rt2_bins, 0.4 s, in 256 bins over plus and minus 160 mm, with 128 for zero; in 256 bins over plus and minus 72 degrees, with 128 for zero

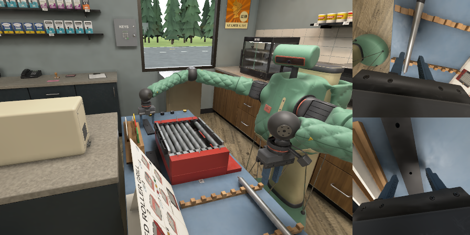R 890 -350 33, 0 1 -100, -100 -7 0, 70. L 580 485 152, 0 0 -100, 100 -1 0, 33. Base. Camera 1038 898 613, -26 -88 -40, -96 28 0

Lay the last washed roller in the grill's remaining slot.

0 128 128 128 128 128 128 93 127 128 81 128 128 128 178 128 128 128
